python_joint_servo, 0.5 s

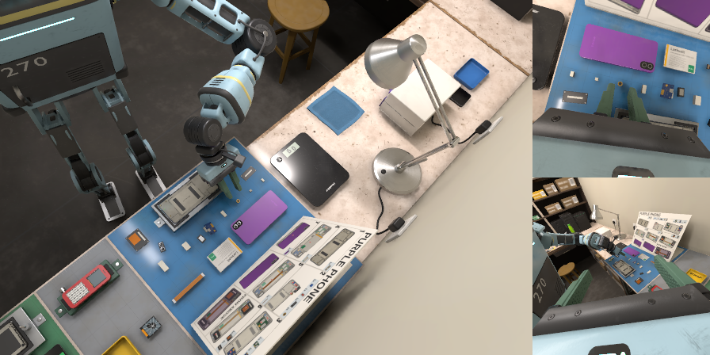R joints 37 52 15 128 -64 75 -23, 376 -241 396, 29 92 -27, 95 -31 -2, 110. L joints 59 49 -63 115 -153 82 74, 503 268 53, 54 14 -83, 24 -97 0, 24. Torso joints 478. Base. Camera 810 57 1027, -28 29 -91, 50 86 12
right.servo_j([0.651, 0.904, 0.263, 2.227, -1.116, 1.301, -0.400])
right.gripper.move(0.110)
left.servo_j([1.034, 0.860, -1.094, 2.010, -2.675, 1.430, 1.285])
left.gripper.move(0.024)
torso.move(0.478)
base.move(0.000, 0.000, 0.000)

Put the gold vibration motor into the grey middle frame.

left.servo_j([1.039, 0.860, -1.090, 1.992, -2.669, 1.415, 1.272])
